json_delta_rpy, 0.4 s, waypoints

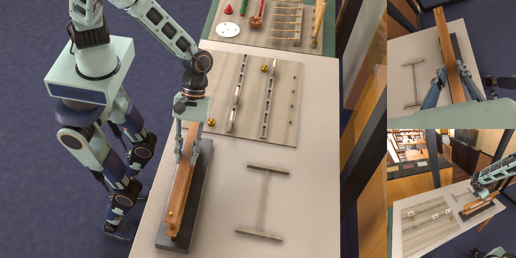R 397 -276 185, 0 -53 -85, -100 -2 0, 29. Base. Camera 565 -934 1145, -14 62 -77, 98 22 0

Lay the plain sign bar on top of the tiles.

{"arm": {"position": {"x": 0.0, "y": -0.1, "z": 0.2}, "grip": 0.38}}
